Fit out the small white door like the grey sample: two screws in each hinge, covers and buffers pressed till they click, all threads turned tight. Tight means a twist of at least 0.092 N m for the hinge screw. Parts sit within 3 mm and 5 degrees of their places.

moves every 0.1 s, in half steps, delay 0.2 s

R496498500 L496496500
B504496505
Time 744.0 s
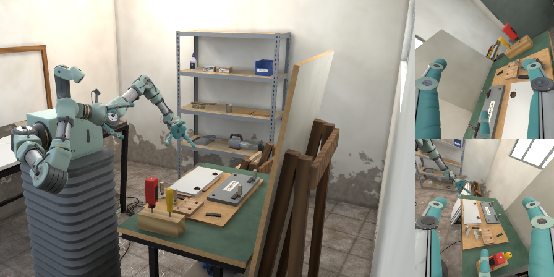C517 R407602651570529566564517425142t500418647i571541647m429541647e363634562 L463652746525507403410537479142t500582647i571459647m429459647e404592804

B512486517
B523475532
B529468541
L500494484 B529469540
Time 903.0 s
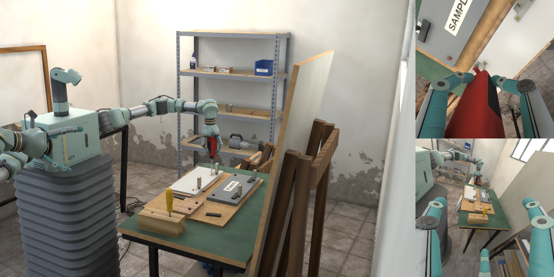C517 R383602557561529574573517434142t500418647i571541647m429541647e312644525 L502673756504600500423503436038t500522645i526484645m475485645e432616776

L495510503t499489495
L495510503t499489495
L497510504t499489495
L497510504t499489495
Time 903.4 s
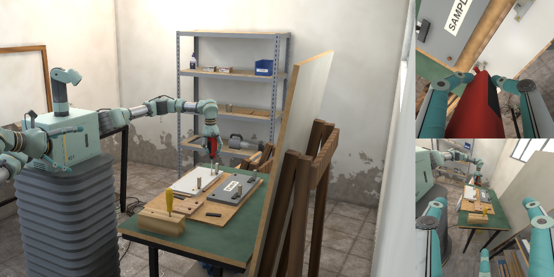C517 R383602557561529574573517434142t500418647i571541647m429541647e312644525 L502674756504600500423503436038t500522645i526484645m475485645e432616776

L497510504t499489496
Lt499489496
L497510504t499490496
L497510504t499489495m537510480
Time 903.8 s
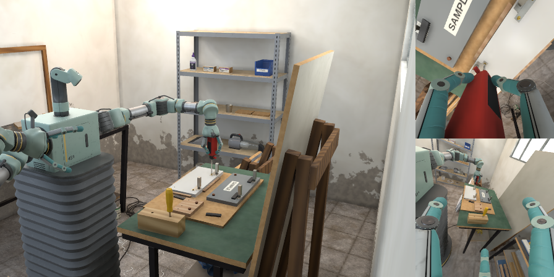C517 R383602557561529574573517434142t500418647i571541647m429541647e312644525 L502674756504600500423503436038t500522645i526484645m475485645e432616776

L497510504t499489495
Lt499489495
L497510504t499490496
Lt499490496
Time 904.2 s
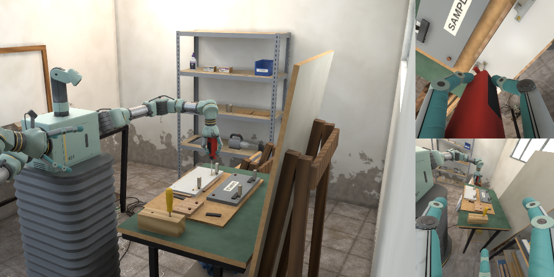C517 R383602557561529574573517434142t500418647i571541647m429541647e312644525 L502674756504600500423503436038t500522645i526484645m475485645e432616776

L497510504t499490496
Lt499490495
Lt499490495
L497510504
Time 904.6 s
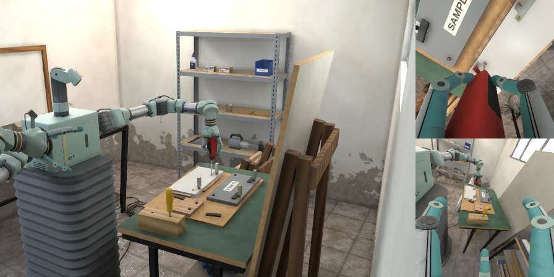C517 R383602557561529574573517434142t500418647i571541647m429541647e312644525 L502675756504600500423503436038t500522645i527484645m475485645e432617776

Lt499490496
Lt499490496
L495510503t499490496
Lt499490496
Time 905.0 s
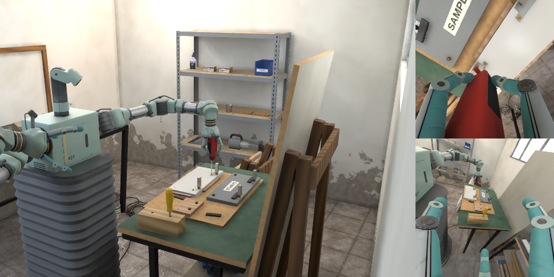C517 R383602557561529574573517434142t500418647i571541647m429541647e312644525 L502675756504600500423503436038t500522645i527484645m475485645e432617776

Lt499490496
Lt499490496
L498508502t499490496i463510480m537509480
L498508502t499490496
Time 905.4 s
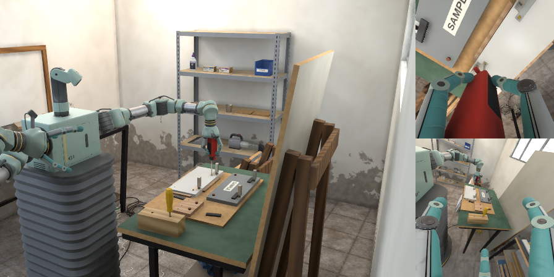C517 R383602557561529574573517434142t500418647i571541647m429541647e312644525 L502675756504600500423503436038t500522645i527484645m475485645e432617776

Lt499490496
Lt499490496i464511481
Lt499490496i465512481
Lt499490496i465515479m539506480
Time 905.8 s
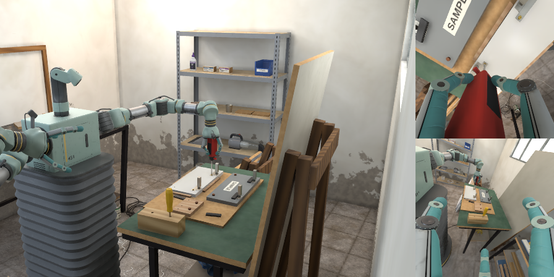C517 R383602557561529574573517434142t500418647i571541647m429541647e312644525 L502675756504600500423503436038t500522645i525482645m474486645e432617776

Lt499490496i465519478
L497508506t499490496i468523479m542501480
Lt499489495i472526479m544498479
L497506508498502500500t499489495i473526480
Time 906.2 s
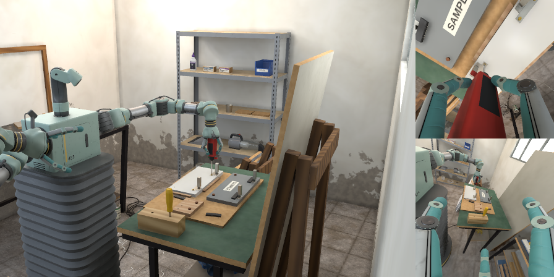C517 R383602556561529574573517434142t500418647i571541647m429541647e312644525 L502676756503600500424503435039t500522645i518475644m470493645e433617776

L497500506498496500500t499488495i473527480
L497496506500486500500t498487494i474527480m544497479
L497494504500476500500t498487494i474527480
L496494501500466498500t498486494i474527481
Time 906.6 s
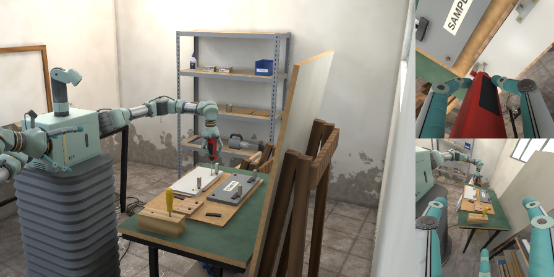C517 R383602557561529574573517434142t500418647i571541647m429541647e312644525 L502675756503600499426502433039t500522645i520477645m471493645e432617776

L496494499500460498500t498485494i474525482
L496494497500458498500t498485494m542499480
L498494498500460500500t498485493m540501480
L499494496500468500500t498485494m539504480
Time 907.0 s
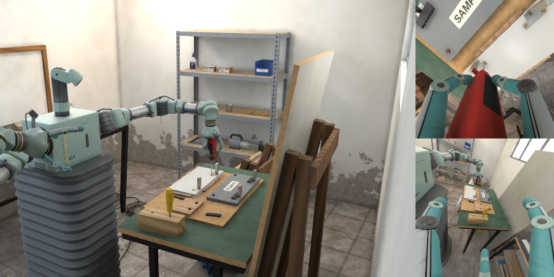C517 R383602557561529574573517434142t500418647i571541647m429541647e312644525 L502675757503600500440502420039t500523645i525482645m474489645e432617776

L498494498500482500500t498486493i466519480m537506479
Lt498486493i465517480m536508479
Lt498487494m536509479
L498494498t498487494m536510479
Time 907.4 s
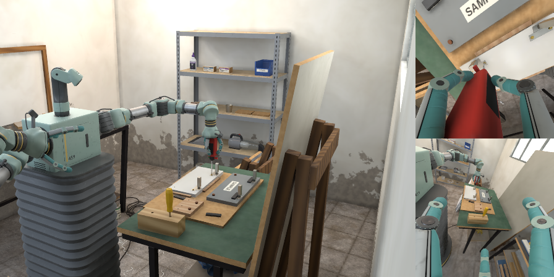C517 R383602557561529574573517434142t500418647i571541647m429541647e312644525 L502675756503600502459503409038t500521645i530486646m479484645e433617776

Lt498487494i464516480
Lt499487494m535510479
Lt499487494m535509480
Lt499487494i463516480
Lt499487494i463515480m534510480
Lt499487494
Lt499488494
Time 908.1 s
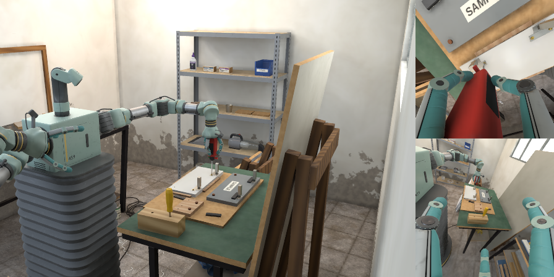C517 R383602557561529574573517434142t500418647i571541647m429541647e312644525 L502675756503600502458503409038t500521645i530485646m479484645e433617775

Lt499488494
Lt499488494i463515480m534510481
Lt499488495
Lt499488494
Lt499488494i463514480m535510480
Lt499488494
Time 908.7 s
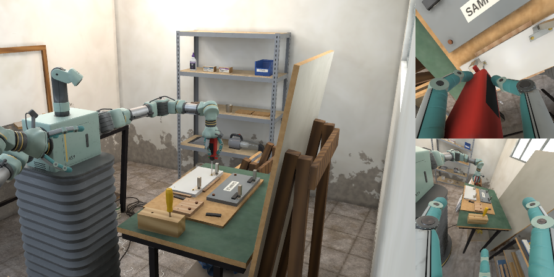C517 R383602557561529574573517434142t500418647i571541647m429541647e312644525 L502675756503600502458503409038t500521645i529485646m478484645e433617775

Lt499488495
Lt499488495i462514480m534510481
Lt499488495
hold
L498492500t499488494m535511480
L498482500t499488494
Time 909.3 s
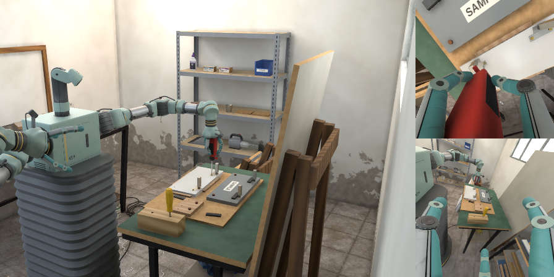C517 R383602557561529574573517434142t500418647i571541647m429541647e312644525 L502675756503600501458502409038t500522645i529485646m478485645e433617775

L498476500i462513479
Lm535511479
Lm535511480
hold
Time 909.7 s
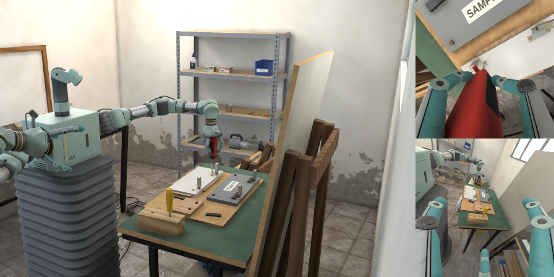C517 R383602557561529574573517434142t500418647i571541647m429541647e312644525 L503673756503600501458502409038t500522645i529485646m478485645e433616775

hold
L496494499
hold
Lt500488495
hold
Li461512479m534511480
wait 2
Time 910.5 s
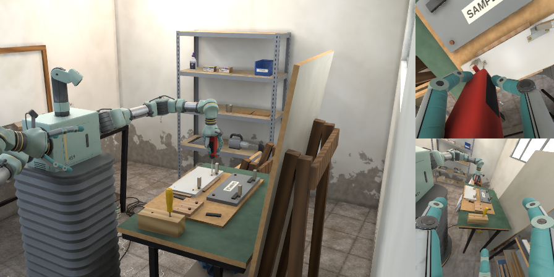C517 R383602557561529574573517434142t500418647i571541647m429541647e312644525 L502673756503600501458502409038t500522645i529484646m478485645e432616776

L497490508
L497486518
L502478533502504498500
L510474545502506498500m534510481
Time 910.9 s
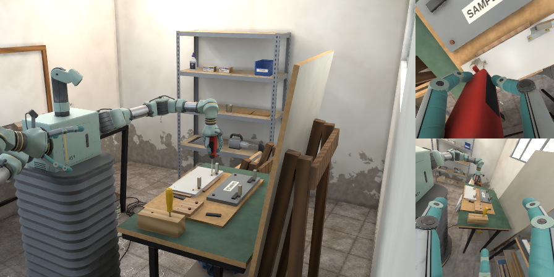C517 R383602557561529574573517434142t500418647i571541647m429541647e312644525 L502672757503600501458502409038t500522645i529484646m478485645e432616776

L517472550502508498500
L520474546502508500500
L518478534
L515484519502504500500
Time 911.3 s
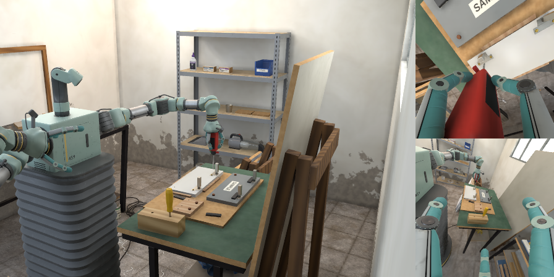C517 R383602557561529574573517434142t500418647i571541647m429541647e312644525 L505669765504600502454503411038t500522645i529484646m478485645e433615775

L507490507
hold
L496494501500500498500
hold
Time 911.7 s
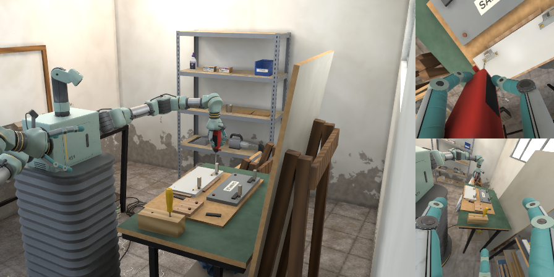C517 R383602557561529574573517434142t500418647i571541647m429541647e312644525 L508667768503600502453504412038t500522645i529484646m478485645e435614773

hold
hold
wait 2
Lt500489495
hold
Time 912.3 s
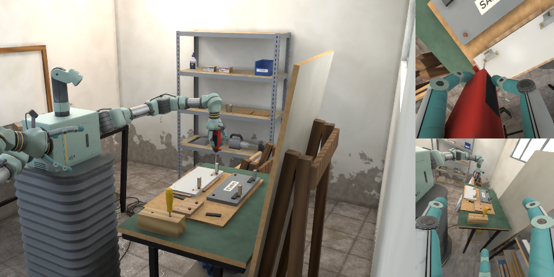C517 R383602557561529574573517434142t500418647i571541647m429541647e312644525 L508667768504600502453504412038t500522645i529484646m478485645e435614773

Li461512478
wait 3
Lm534510482
Lt501489495
Lt501489495m534510481
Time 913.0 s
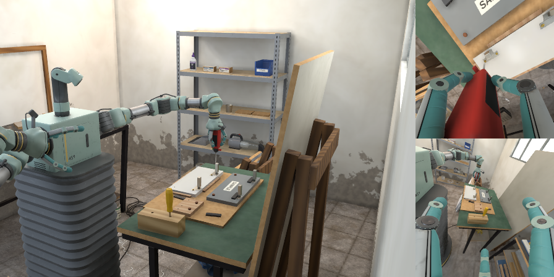C517 R383602557561529574573517434142t500418647i571541647m429541647e312644525 L507667768504600502453504412038t500522645i529484646m477486645e435614773

Lt501489495m535510481
Lt501489495
Lt501489495
L498496500t501489495
L496502497t501489495m535509481
L496510497t501489495
L496518497t501489495
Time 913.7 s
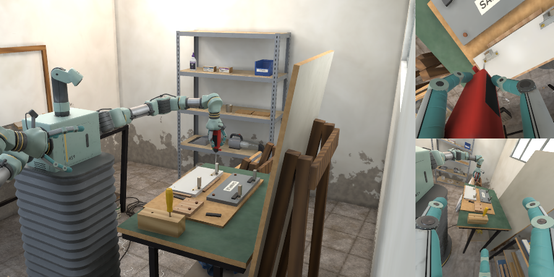C517 R383602557561529574573517434142t500418647i571541647m429541647e312644525 L508667768504600502453504412038t500522645i528483646m477486645e435614773

L496522497t501489495
L496520497t501489495
L496514497t501489495m534509481
L496510499t501489495e507496495
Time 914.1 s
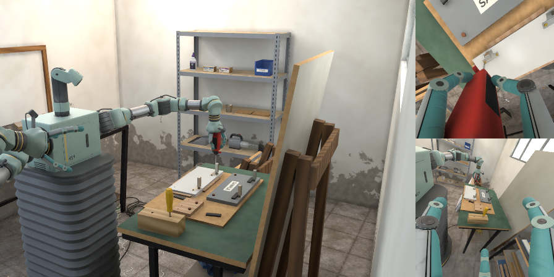C517 R383602557561529574573517434142t500418647i571541647m429541647e312644525 L508672768504600502453504412038t500522645i528483646m477486645e435616773

L496508499t501489495
L496508499t501489495m534509482
Lt501489495
L500510502t501489495m533508483
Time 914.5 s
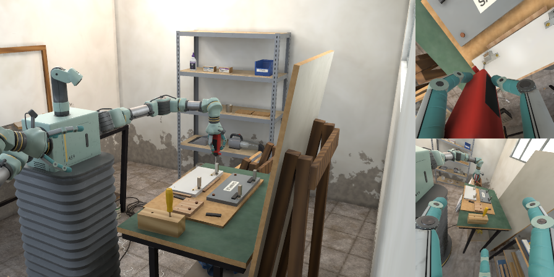C517 R383602557561529574573517434142t500418647i571541647m429541647e312644525 L507673767504600503453504412038t500522645i528483645m477486645e435615773

Lt501489496
Lt501489496
L497510504t501489496
Lt501489495
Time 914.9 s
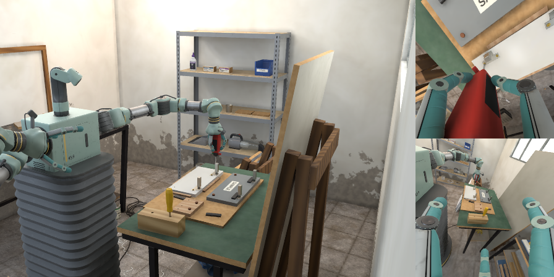C517 R383602557561529574573517434142t500418647i571541647m429541647e312644525 L507673767504600503453505412038t500522645i528483645m477486645e435615773

Lt501489495
L497510504t501489495
Lt501489495
Lt501489495
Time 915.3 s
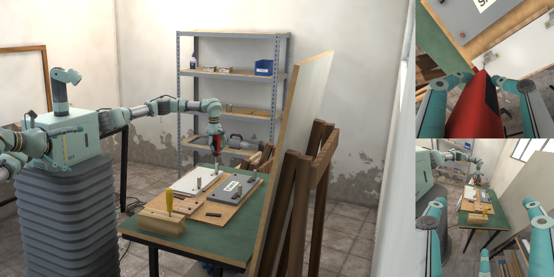C517 R383602557561529574573517434142t500418647i571541647m429541647e312644525 L507674767504600503453505412038t500522645i528483645m477486645e435615773

L497510504t501489495
Lt501489495
Lt501489495
L497510504t501489495
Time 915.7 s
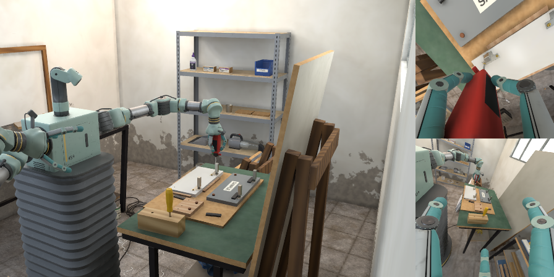C517 R383602557561529574573517434142t500418647i571541647m429541647e312644525 L507674767504600503453505412038t500522645i528483645m477486645e435615773

Lt501489495
Lt501489495
L497510504t501489495
Lt501489495
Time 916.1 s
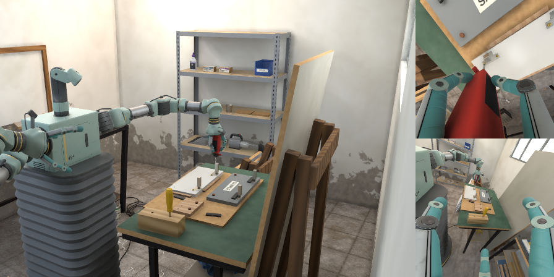C517 R383602557561529574573517434142t500418647i571541647m429541647e312644525 L507674767504600503453505412038t500521645i528483645m477486645e435616773

Lt501489495
Lt501489495
L499510504t501489495
Lt501489495
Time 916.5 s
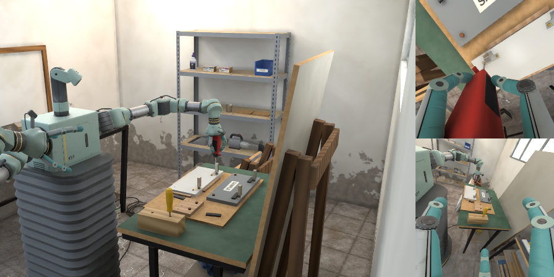C517 R383602557561529574573517434142t500418647i571541647m429541647e312644525 L507675767504600503453505412038t500521645i528483645m477486645e435616773

Lt501489495
L497510504t501489495
Lt501489495
Lt501489495
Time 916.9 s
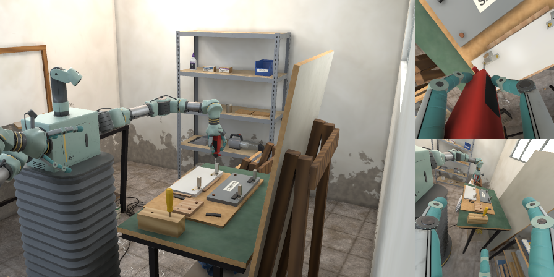C517 R383602557561529574573517434142t500418647i571541647m429541647e312644525 L508675767504600503453504412038t500521645i528483645m477486645e435616773

L497510504t501489495
Lt501489495
Lt501489495
Lt501489495
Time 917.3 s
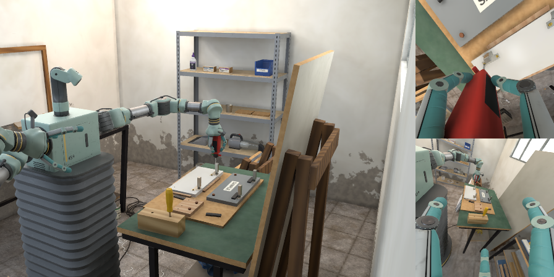C517 R383602557561529574573517434142t500418647i571541647m429541647e312644525 L507675767504600503453505412038t500521645i528483645m477486645e435616773

L497508504t502489495
Lt501489495i463515479
Lt501489495
Lt501489495i465517479m535505483
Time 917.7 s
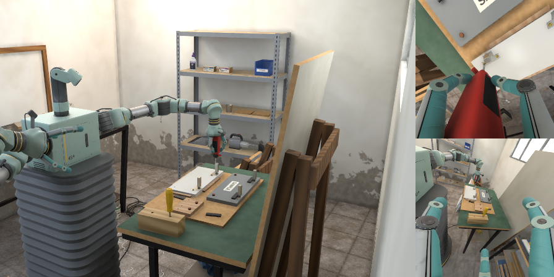C517 R383602556561529574573517434142t500418647i571541647m429541647e312644525 L507676767504600503453505412039t500521645i526480645m475487645e435616773

Lt501489495i465521477
Lt501489495i466524476m538501483
Lt501489495i469527477m540499483
L497502506500500500500t501488495i472527479
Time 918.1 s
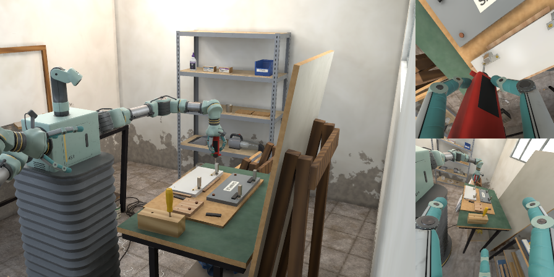C517 R383602556561529574573517434142t500418647i571541647m429541647e312644525 L508676767504600503454504411039t500521645i519475644m470492645e435616773

L497498506500494500500t501488495i473528480m541497483
L497496504500484500500
L498494502500474500500t501487494i472529479
L498494500500466500500
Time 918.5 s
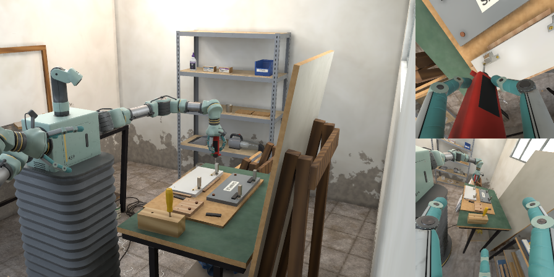C517 R383602557561529574573517434142t500418647i571541647m429541647e312644525 L508676767504600503459504409039t500522645i521478644m471492645e435616773

L500496498500464500500t501486493i473526480m539498483
L500496498500466500500
L500496498500468498500
L498496498500478498500t501485493m535503484
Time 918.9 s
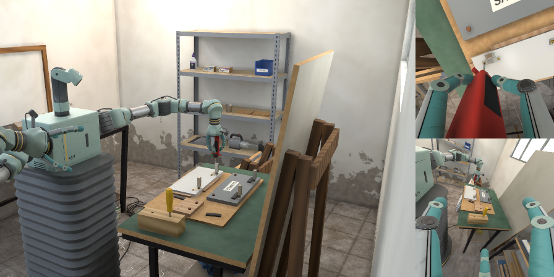C517 R383602557561529574573517434142t500418647i571541647m429541647e312644525 L508675767503600503480504402038t500522645i527483645m475487645e436616772

L498496498
L498496498500498500500
hold
Lt501486493i465518480m532506484
